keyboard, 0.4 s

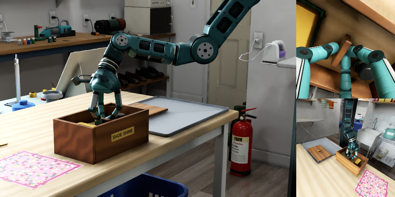R -133 423 1491, -2 100 -2, 60 3 80, 9, tips 0 -22 152, 7 4 151, -7 4 147. Base. Camera 512, 0 23 97, 100 -1 0

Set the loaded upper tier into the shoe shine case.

> z24 thumb 0 -8 1 index 16 10 2 middle -12 8 5
